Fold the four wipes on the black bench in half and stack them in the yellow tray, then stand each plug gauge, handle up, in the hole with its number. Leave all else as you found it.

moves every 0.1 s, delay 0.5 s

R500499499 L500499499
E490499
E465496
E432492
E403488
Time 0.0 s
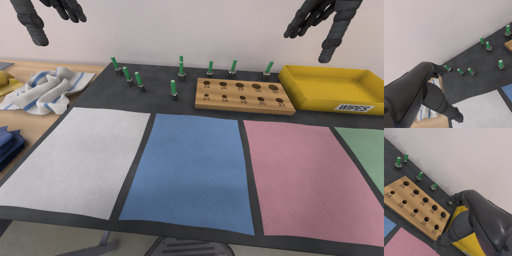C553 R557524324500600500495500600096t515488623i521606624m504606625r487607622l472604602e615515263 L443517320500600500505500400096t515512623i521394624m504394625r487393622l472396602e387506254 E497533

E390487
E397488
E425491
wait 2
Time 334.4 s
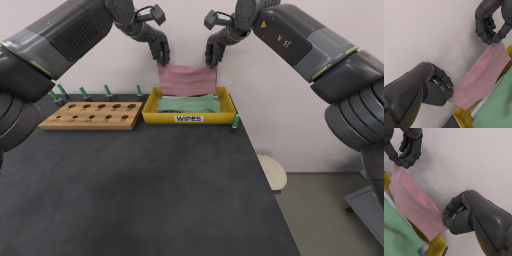C543 R518540382491597523464475590000t516543622i521557624m504559624r487555622l472558609e570527287 L472537382509597523464525410000t516457622i521443624m504443624r488446622l472444609e422525285 E500522

R501507488499502500500 L500508487499498500500
R500504492 L500505491499499500500
R501502496499501500500
hold
hold
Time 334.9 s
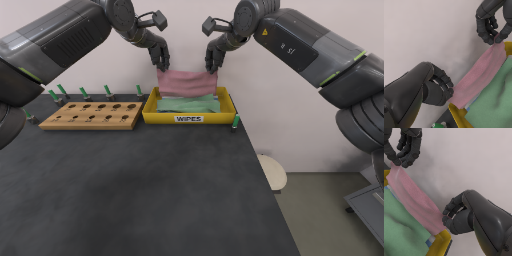C543 R518544377492598521467478592000t516543622i521557624m504559624r487555622l472558609e576528286 L472541376508598521467522408000t516457622i521443624m504443624r488446622l472444609e416526284 E500522

hold
hold
R500498498
R500497498 L501498498
hold
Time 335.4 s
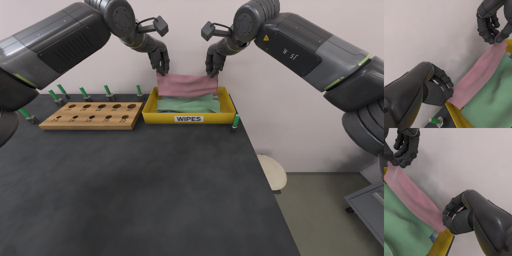C543 R518545375492598519468479592000t516543622i521557624m504559624r487555622l472558609e578529286 L472543374508598520468521408000t516457622i521443624m504443624r488446622l472444609e414527283 E500522

hold
R500498499 L500498499
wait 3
R500503493500502499500 L500504493500498500500
R500507488500503499500 L500509487500497501500
R500510484500504499500 L499513484499496501500
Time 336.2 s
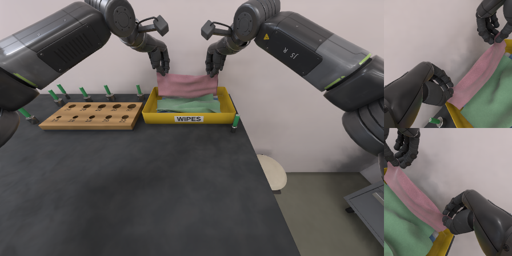C543 R518545375492598519468479592000t516543622i521557624m504559624r487555622l472558609e577528286 L472542374508598520468521408000t516457622i521443624m504443624r488446622l472444609e414526283 E500522

R500510485500504499500 L500512484499496501500
R499509486 L500511486499496500500
R500508488499502500500 L501510487
R500507489500502500500 L500508488500498500500e493501497
R500507490500502500500 L500508488500498500500e494499497
R500507489500502500500 L500507488500498500500
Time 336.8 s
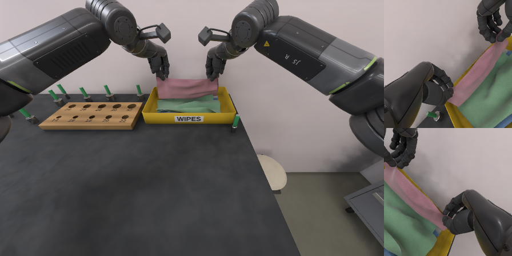C543 R518548371494598520472479594000t516543622i521557624m504559624r487555622l472558609e580529285 L472546370506598520472520406000t516457622i521443624m504443624r488446622l472444609e411527282 E500522

R501506489500502500500 L500508488500498500500
R500507490500502500500 L501508488
R500506491500502500500 L500508489499498500500
R500506492500502500500 L500507490499498500500
R500505491500502500500 L500508489500498500500
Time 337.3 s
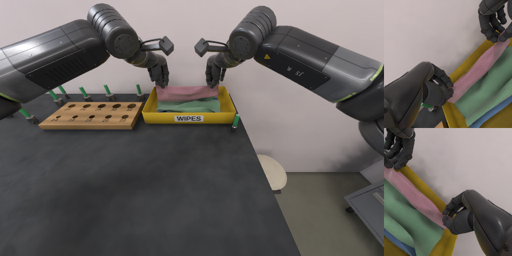C543 R518552365495598520475480595000t516543622i521557624m504559624r487555622l472558609e585530283 L472551363505598520476520405000t516457622i521443624m504443624r488446622l472444609e406528280 E500522

R500506491499502500500 L501508489500498500500
R500505491 L500507489
R500505492500501500500 L500505490500499500500
R501504493500501500500 L500505491500499500500
R501503494500501500500 L501504491
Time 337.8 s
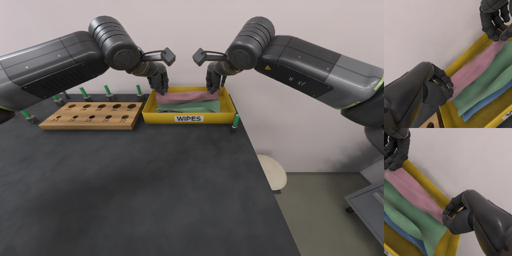C543 R518556361496598520479480596000t516543622i521557624m504559624r487555622l472558609e588531283 L472556359504598519479520404000t516457622i521443624m504443624r488446622l472444609e403529278 E500522

R500503494500501500500 L500504492500499500500
R500503493500501500500e500499500 L500504491500499501500
R500503494500501500500e501499499 L500504492
R500502495 L501503493500499500500
R500501496 L500502495
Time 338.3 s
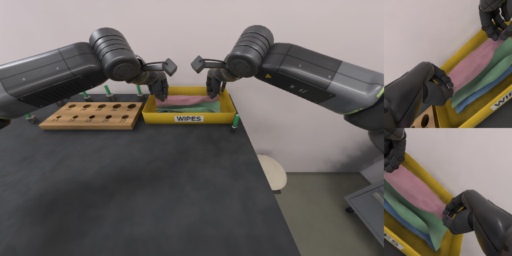C543 R518559358496598520481480596000t516543622i521557624m504559624r487555622l472558609e590532282 L472559354504598519481520404000t516457622i521443624m504443624r488446622l472444609e400531277 E500522

R500501497
L500499498
hold
hold
hold
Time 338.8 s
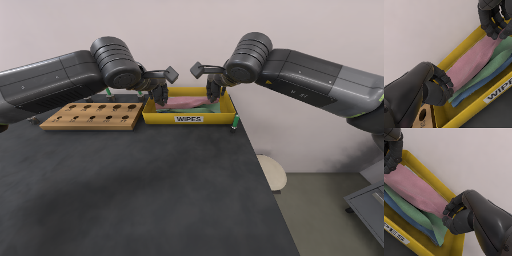C543 R518561356497598520482480596000t516543622i521557624m504559624r487555622l472558609e590532282 L472562352504598520483520404000t516457622i521443624m504443624r488446622l472444609e399531277 E500522

R501499498 L500499499
R501499497 L500499498
R500500495500501500500 L500500496
R500500494 L500500495
R500500494 L500500495
R501500494 L500500495
R500501494 L500501495
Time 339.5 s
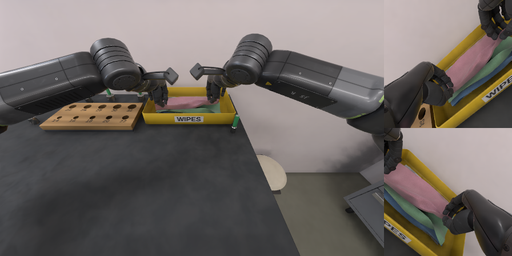C543 R518561356497598520482480596000t516543622i521557624m504559624r487555622l472558609e591532282 L472562351504598519483520403000t516457622i521443624m504443624r488446622l472444609e399531277 E500522

R500501494 L500501496
R500500495 L500500496
R500500496
R500499497
hold
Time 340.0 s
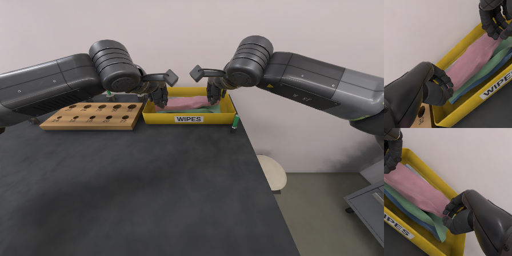C543 R518562354497598520483480596000t516543622i521557624m504559624r487555622l472558609e592532281 L472562350504598519483520404000t516457622i521443624m504443624r488446622l472444609e398532276 E500522

hold
hold
Rt500501500i500499500r500501500l500501500 Lt500499500i499502500m500499500r500499500l500499500
Rt499494502i500503501m500503501r500506500l500505500 Lt500506501i499497500m500495500r500494500l499494501
Rt499486502i500508501m500507501r500509500l500510500 Lt499514502i500492501m500491501r500492499l500491500
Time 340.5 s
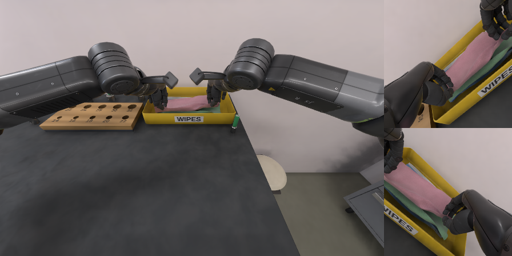C543 R518562352497598520483480596000t516543622i521557624m504559624r487555622l472558609e593533281 L472563348504598519483520403000t516457622i521443624m504443624r488446622l472444609e397532276 E500522

Rt499485502i500509501m500508501r500509500l500510500 Lt499516502i500490501m500491501r500488500l500491500
Rr500507500 Ll501493500
Ll500495500
hold
hold
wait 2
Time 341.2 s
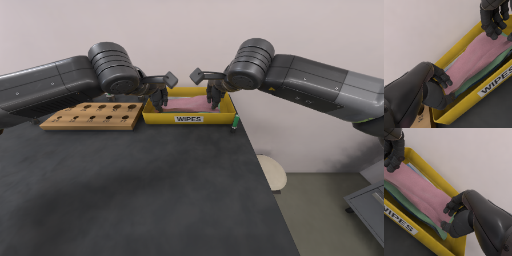C543 R518562352497598519483480596021t515529624i521566625m504566625r487565622l472568609e593533281 L472563349504598519483520403021t515471624i521435625m504434625r488435622l472434609e397532276 E500522

R501499499
L500499500
hold
R500499500 L501499500
L501498500
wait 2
L500499500
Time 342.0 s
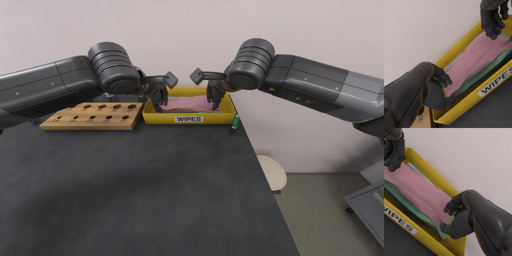C543 R518562352497598520483480596025t515527624i521567626m504567626r487568622l472569609e593533281 L472563349504598519483520403026t515474624i521433626m504433625r488432622l472431609e397532276 E500522

hold
L500499500
R500499500500500501500 L500498500500501501500
hold
hold
hold
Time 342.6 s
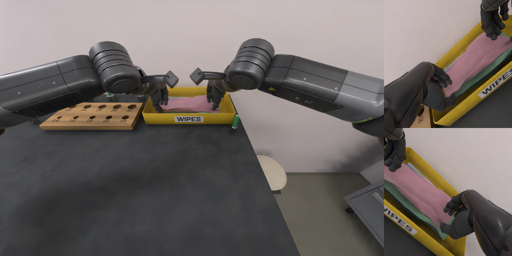C543 R518563352497598519483480596025t515527624i521567626m504567626r487568622l472569609e593533281 L472563349504598519483520404026t515474624i521433626m504433625r488432622l472431609e398532276 E500522

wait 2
R501497499t500497500i500503500m500503500r500503500l500503500 L500497499t500502500i500497500m500497500r500497500l500497500
R501495499 L500495499
R500492498 L500492500501500499500
R500490497 L500491499
R500489497 L500489499
R500489498501499499500 L500489499500499500500
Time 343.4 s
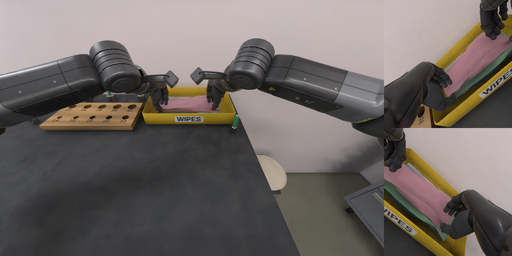C543 R518563352496598519483480597026t515526624i521568626m504568626r487568622l472570609e593533281 L472563350503598519482520404027t515474624i521432626m504432625r488432622l472430609e398532276 E500522

R500489498 L501489500
R500488498t500497500i500502500m500502500r500502500l501503500 L501488499t501503500i500498500m500498500r500498500l500498500
R500483497t500492500i500508500m500507500r500508500l501508500 L500483498t501508500i500492500m500493500r500493500l500492500e504491500
R500478495m500507500 L500477497t500508500m500493500r500493500e503488498
R500474494500499500500 L500474497500501500500
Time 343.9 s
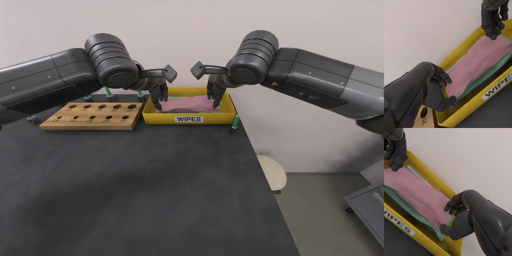C543 R518559352496598519483480597031t515524624i521570626m504570626r487571622l472572609e593531280 L472559350504598520482520404030t514476624i521430626m504430625r487429622l472428609e398531276 E500522

R500472494 L501472497
R500473494 L500473497500501500500
R500474494 L500474498500501500500
R500478495500499500500 L500478498
R500483496 L500483498
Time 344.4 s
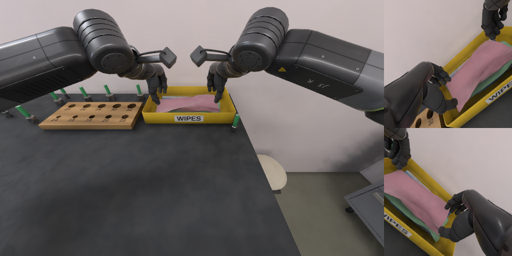C543 R518550350497598520482480596045t514517624i521577626m504577626r487578622l473580609e592527279 L472550349504598520482520404045t515483624i521423626m504423625r487422622l472420609e399526275 E500522

R501491498 L500491498
hold
hold
hold
hold
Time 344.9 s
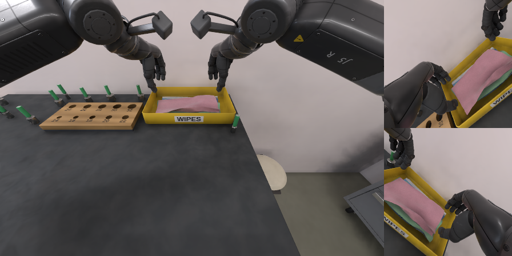C543 R518540349496598520480480596046t514516624i521578626m504578626r487578622l473580609e591523279 L472540349504598520481520404046t515484624i521422626m504422625r487422622l472420609e401522275 E500522

R503500494499500500500t501504500i500497500m500497500r500497500l500499500 L496498494499500500500t500497500i500503500m500503500r500503500l500502500
R507502488497500500500t501506500i500494500m500494500r500492500l500493500 L492497489497500501500t500494500i500506500m500505500r500505500l500504500
R513503481496500500500r500493500l500490500 L487497482494500501500m500505500r500506500l500504500
R517504477495500499500t500504500i500494500m500494500r500495500l500497500 L484496477492500502500t500496500i500505500m500505500r500505500l500505500e489496490
R519506474494500499500t500503500i500495500m500495500r500496500l500497500 L481497475491501502500i500502500m500501500e487497489
R518506474493500499500t500503500 L481497474492501502500t501494499i500504499m500502499e487498489
R518507474493501499500t500501500 L480497475492500502500t500501500i500501500m500501500e487499489
